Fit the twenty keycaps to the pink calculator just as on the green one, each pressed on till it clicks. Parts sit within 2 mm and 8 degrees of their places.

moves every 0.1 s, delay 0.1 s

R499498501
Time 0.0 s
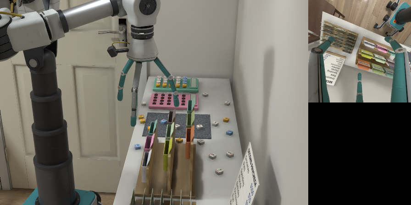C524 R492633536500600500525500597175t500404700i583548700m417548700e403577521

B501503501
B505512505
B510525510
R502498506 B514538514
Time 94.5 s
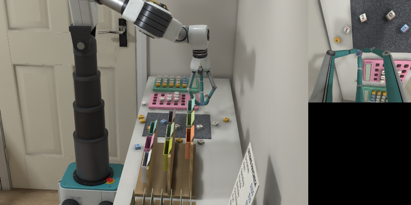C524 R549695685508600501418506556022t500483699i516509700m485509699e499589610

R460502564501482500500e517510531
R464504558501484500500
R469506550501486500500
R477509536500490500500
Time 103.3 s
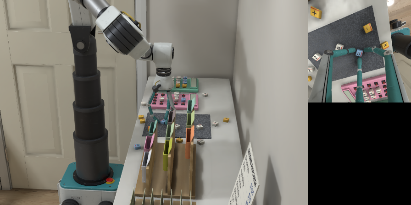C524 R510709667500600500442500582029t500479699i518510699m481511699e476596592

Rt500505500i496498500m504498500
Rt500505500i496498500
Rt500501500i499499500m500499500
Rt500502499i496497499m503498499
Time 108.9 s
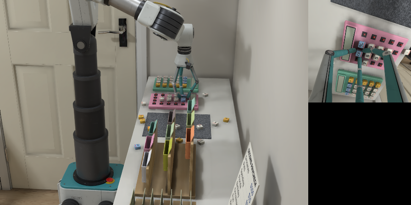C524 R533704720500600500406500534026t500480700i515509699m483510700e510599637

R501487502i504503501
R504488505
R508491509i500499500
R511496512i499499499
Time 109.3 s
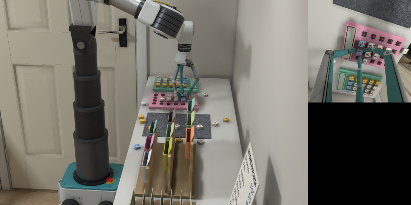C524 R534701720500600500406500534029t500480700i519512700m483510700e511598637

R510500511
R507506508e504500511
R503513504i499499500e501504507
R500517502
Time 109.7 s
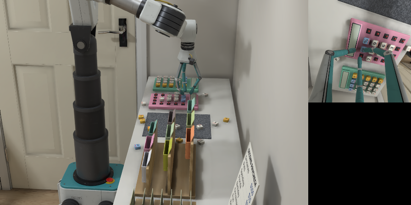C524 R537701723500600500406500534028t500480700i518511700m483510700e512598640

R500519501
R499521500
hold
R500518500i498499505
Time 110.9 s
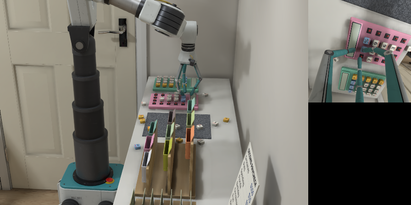C524 R537702724499600499406499534031t500477700i518510699m481511700e513598643

R485479475502509499500i504503504
R475476459503515499500i506503501
R468476446503519500500i500500496
R462481438503523501500i499499495
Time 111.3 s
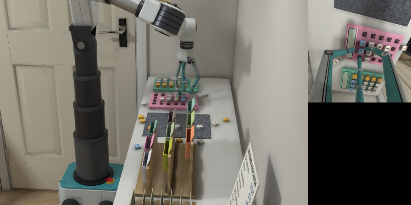C524 R533696716500600501410499544035t500477700i522513705m480511700e508595628

R460484434503524502500
R459486433503525502500e450489426
R459488432503525503500i500500499
R459490432503526503500
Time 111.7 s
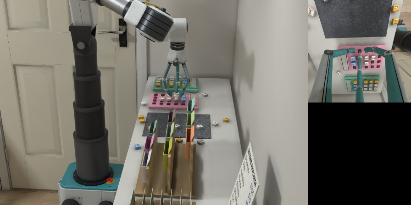C524 R522692698499600505422496563034t500477700i521512700m480511700e498593611

R459493432502525503500
R459495432502525503500
R460497431502524503500
R460500430502523503500
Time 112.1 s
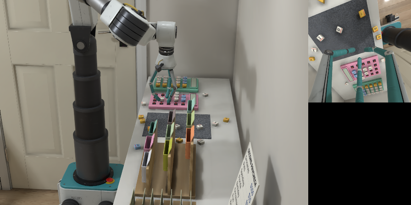C524 R508689674498600509445492583034t500477700i520512699m480511700e471588586

R461503430502522503500
R461506430501521502500
R463508430501518500500
R464511429500515498500
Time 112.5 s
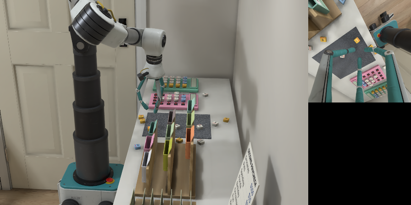C524 R497690655498599512464488593034t500477700i520512699m480511700e452583577

R466513429499511496500
R468515429498506494500
R471516433498502493500
R475518441498500493500
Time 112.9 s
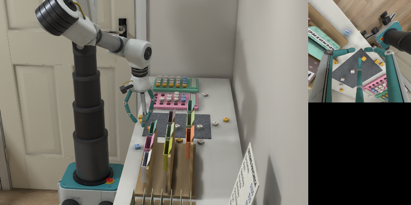C524 R487694632502599512477489597034t500477700i520512699m480511700e428574572

R481518453498499494500
R488518468
R493515482499499498500
R496511492
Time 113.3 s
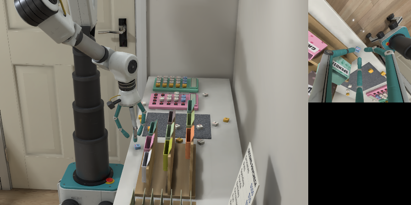C524 R481700615509599510476492597034t500477700i520512699m480511700e417567572

R498506498
hold
hold
hold
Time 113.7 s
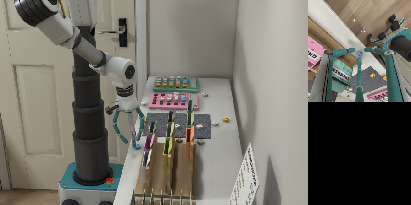C524 R480703613510599510476493597034t500477700i520512699m480511700e417568572

hold
hold
R500500502
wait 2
R500499501
hold
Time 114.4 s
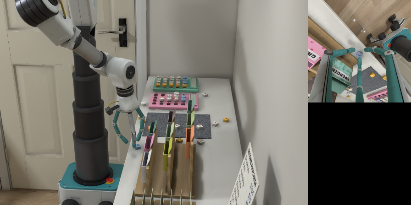C524 R480704613509599510476493597034t500477700i520512699m480511700e417568572

hold
R499504501
R498509502
R498513502
R499512502
R499509502500500499500
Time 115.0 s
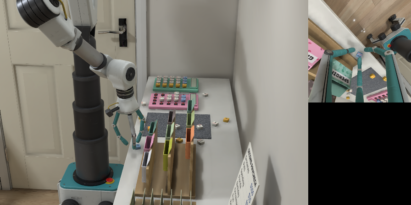C524 R480706613509599510476493597034t500477700i520512699m480511700e419569572

R499505503
R499502506
R499502511500500500500m499501500
R500501517
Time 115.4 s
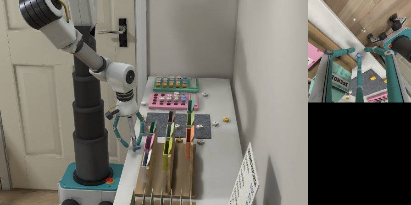C524 R480708614510599510476493597033t500477700i520512699m480510699e420570572

R501501522m499503501
R501501525m498503502
R501501526
R501501524
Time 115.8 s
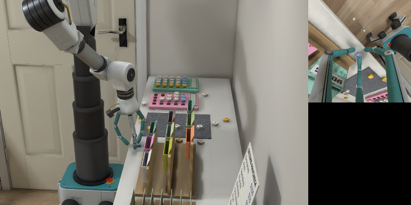C524 R481708619511599510476493597033t500477700i520512699m481511698e422572572

R500501520m498503502
R500501515
R499500508m498503502
R499497504m498502502
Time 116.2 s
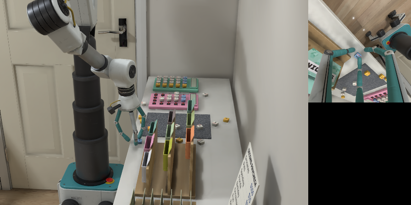C524 R481708626511599510476493597034t500477700i520512699m480512699e425575572

R499493502
R500489502499505502500
R502487504499511503500m500499500
R504489506499520504500m501498499
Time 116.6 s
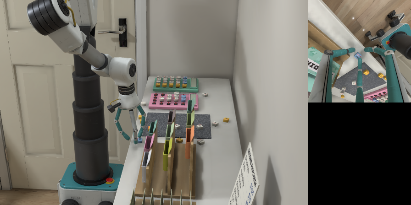C524 R481707626510599510477493597036t500477700i520512699m478514701e425574572

R505492507498527506500
R507495508498535507500m501499499e517507501
R508496509497540507500e522508502
R508498509496539506500
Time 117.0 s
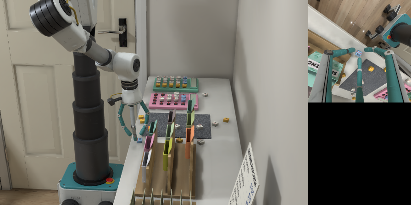C524 R482704628507600507502493600034t500477700i520512699m479512700e427576572

R507499508496535506500
R505501506497527504500
R504503505498520503500
hold
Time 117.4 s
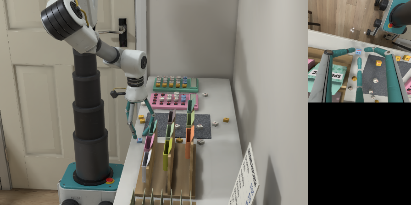C524 R485704630502600501541498591034t500477700i520512699m480512700e434579573

R500502503499506501500
R499500501
hold
hold
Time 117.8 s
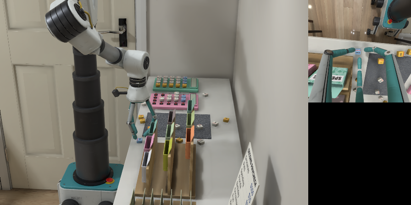C524 R485705630500600500550500587034t500477700i520512699m480512700e437580573

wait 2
R496498499501497497500
R492496498501493495500
R486494495502489492500
R483492494502487490500
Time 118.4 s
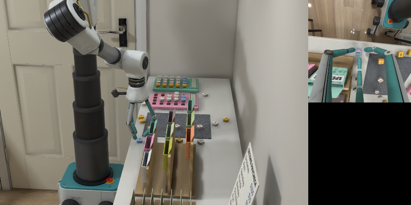C524 R485705630502600501548499588034t500477700i520512699m479512700e435579573

R485495495502488490500
R488498496501490492500
R492500499
hold
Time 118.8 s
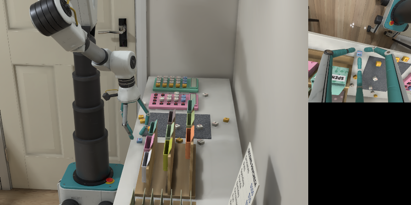C524 R481703628512599503536493593034t500477700i520512699m479512700e426575572

hold
hold
hold
R499504501
R498509502
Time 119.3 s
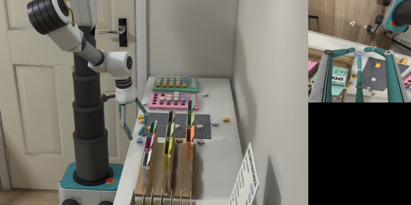C524 R480704628513599504533492594034t500477700i520512699m479512700e424574572

R498512502
R498512501
R499509501
hold
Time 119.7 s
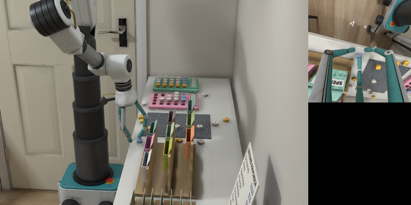C524 R480707628513599504533492594034t500477700i520512699m479512700e426576572

R501503505
R502502508
R504501513
R505501516500499500500
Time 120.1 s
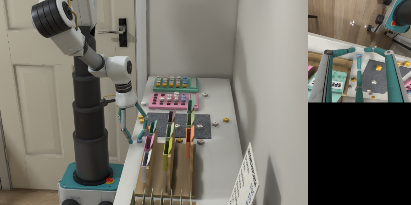C524 R480708628514599504533492594033t500477700i520512699m480509699e427577572

R506501516m499503501
R505501514
R504500510500500500500m499504502
R502499506
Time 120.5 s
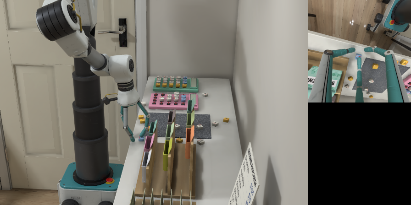C524 R482708633514599504533492594033t500477700i520512699m480510699e430580573

R500496503
R499493502500501501500m499502501
R501489502500504502500
R505487502501509503500m500499500
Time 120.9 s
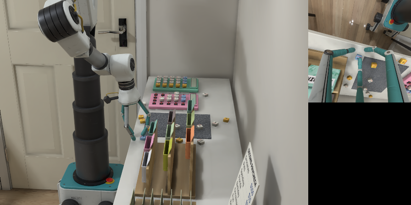C524 R483707634514599504533492594035t500477700i520512699m479514700e431580573

R509488503500517506500m500498499
R512492503500524508500
R514495504500528509500
R513498504499528509500
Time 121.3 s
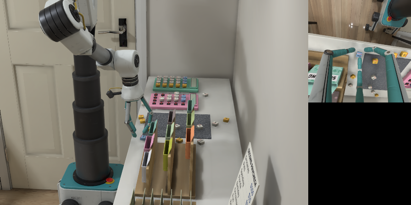C524 R485704634510600503547493588034t500477700i520512699m479512700e433580573

R511500503499523507500
R508502503499517505500e516504503
R504502502499510503500
hold
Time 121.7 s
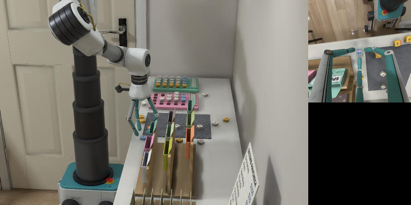C524 R488704635501600501569498573034t500477700i520512699m479512699e439583574

hold
hold
hold
R500499501498504500500
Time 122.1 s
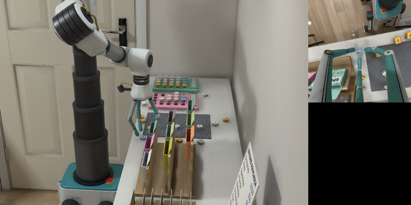C524 R488705635500600500572500570034t500477700i520512699m479512699e441583574

R500499501495509501500
R501498502491514501500
R501498502489518501500
R501499502490517501500
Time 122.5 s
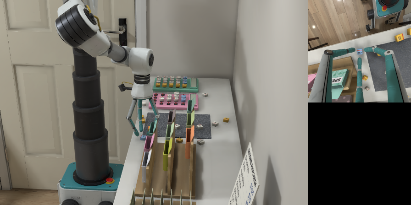C524 R489705634499600493580505560034t500477700i520512699m479512699e445586576

R501501502492514500500
R500502502
R500501502497504500500
R499500501
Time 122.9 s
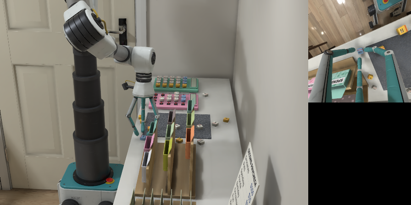C524 R489705634497599487586509550034t500477700i520512699m479512699e449589577

hold
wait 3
R499501501
R499503501500499500500
R499506501
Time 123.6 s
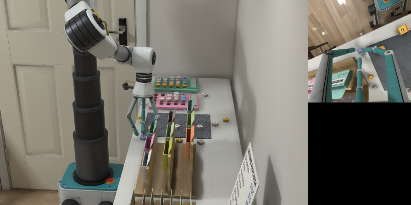C524 R489705634497599486586510549034t500477700i520512699m479512699e449589577

R499509501
R499509501
R499508501
R499505501
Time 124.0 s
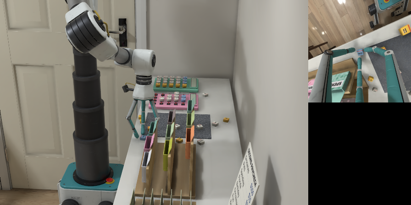C524 R489708634497599486586510550034t500477700i520512699m479512699e450590578

R499503501
hold
hold
Rt500504500i500500502m502499500
Rt500506499i498499501m504498500
